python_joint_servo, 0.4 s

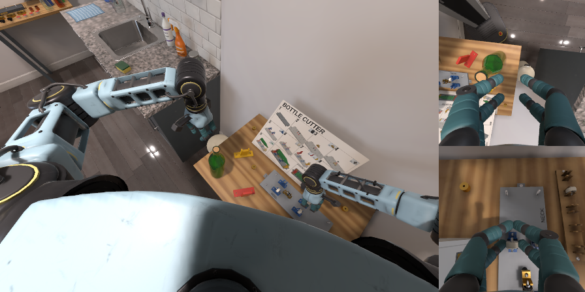R joints 48 58 -104 94 54 -77 -89, 266 -395 80, -30 -42 -85, -81 59 -1, 0, tips 19 -4 131, 19 9 130, -19 18 131, -19 -17 131. L joints 64 47 -70 124 -105 100 133, 377 138 354, 1 1 -100, 51 86 1, 26, tips 18 21 131, 19 -21 131, -19 -21 131, -19 20 131. Torso joints 944. Base. Camera 115 13 803, 44 10 -89, 22 -98 0
right.servo_j([0.833, 1.012, -1.809, 1.649, 0.950, -1.343, -1.560])
right.gripper.move(0.000)
right.move_thumb(0.019, -0.004, 0.131)
right.move_index(0.019, 0.009, 0.130)
right.move_middle(-0.019, 0.018, 0.131)
right.move_ring(-0.019, -0.017, 0.131)
left.servo_j([1.117, 0.816, -1.228, 2.172, -1.834, 1.745, 2.320])
left.gripper.move(0.026)
left.move_thumb(0.018, 0.021, 0.131)
left.move_index(0.019, -0.021, 0.131)
left.move_middle(-0.019, -0.021, 0.131)
left.move_ring(-0.019, 0.020, 0.131)
torso.move(0.944)
base.move(0.000, 0.000, 0.000)

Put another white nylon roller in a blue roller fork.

right.servo_j([0.825, 0.999, -1.810, 1.630, 0.948, -1.334, -1.560])
right.move_thumb(0.019, -0.002, 0.130)
right.move_index(0.019, 0.006, 0.129)
right.move_middle(-0.019, 0.012, 0.129)
right.move_ring(-0.019, -0.011, 0.129)
left.move_thumb(0.018, 0.021, 0.132)
left.move_middle(-0.019, -0.022, 0.131)
left.move_ring(-0.019, 0.021, 0.131)
